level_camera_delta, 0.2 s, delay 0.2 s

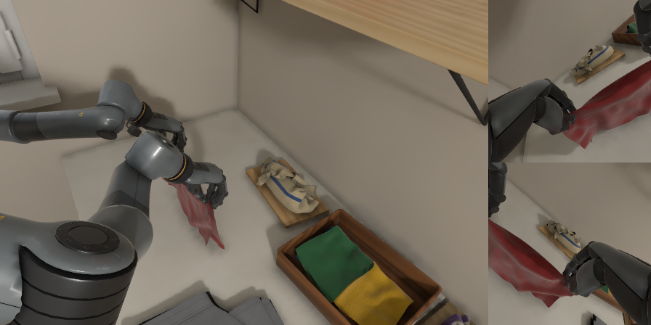R -74 580 561, 3 100 0, 84 -3 53, 0, tips 17 43 121, 24 56 124, 6 55 124, -13 52 121. L -183 580 735, 3 100 1, -84 3 -54, 0, tips 17 -43 121, 24 -58 124, 6 -58 124, -13 -53 121. Camera 740, 2 64 77, 100 -3 0

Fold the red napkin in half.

R533486514501500499500t502514494i499489496m500496499r500500500 L533486514501499500500t503487494i499511496m500505498r500501500
